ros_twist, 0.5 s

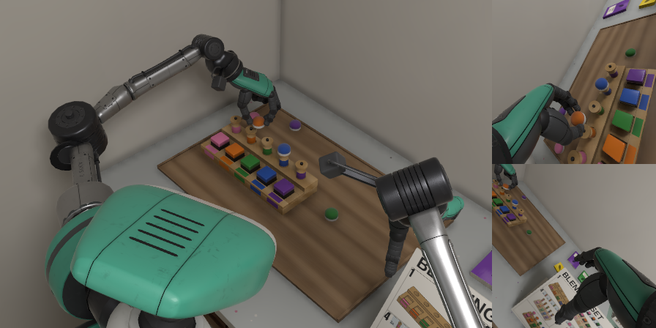R 418 -112 360, 0 -1 -100, 91 42 0, 96, tips 15 -12 123, 21 106 124, 4 106 125, -13 107 122, -28 104 102. L 574 470 122, 1 -1 -100, -86 50 -1, 23, tips 16 -27 124, 24 -65 126, 6 -65 125, -10 -43 56, -22 -41 52. Base. Camera -60 -443 1009, 40 61 -68, 83 -56 -2

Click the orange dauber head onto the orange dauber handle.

right_twist: {linear: {x: 0.000, y: 0.000, z: 0.000}, angular: {x: 0.00, y: 0.00, z: 0.00}}
right_gripper: {position: 0.096}
right_thumb: {thumb_x: 0.000, thumb_y: 0.000, thumb_z: 0.000}
right_index: {index_x: 0.000, index_y: 0.000, index_z: 0.000}
right_middle: {middle_x: 0.000, middle_y: 0.000, middle_z: 0.000}
right_ring: {ring_x: 0.000, ring_y: 0.000, ring_z: 0.000}
right_little: {little_x: 0.000, little_y: 0.000, little_z: 0.000}
left_twist: {linear: {x: -0.019, y: 0.026, z: -0.005}, angular: {x: 0.00, y: 0.00, z: 0.00}}
left_gripper: {position: 0.008}
left_thumb: {thumb_x: 0.000, thumb_y: 0.000, thumb_z: 0.000}
left_index: {index_x: 0.000, index_y: 0.000, index_z: 0.000}
left_middle: {middle_x: 0.000, middle_y: 0.000, middle_z: 0.000}
left_ring: {ring_x: 0.000, ring_y: 0.000, ring_z: 0.000}
left_little: {little_x: -0.001, little_y: -0.002, little_z: -0.002}
cmd_vel: {linear: {x: 0.000, y: 0.000}, angular: {z: 0.000}}
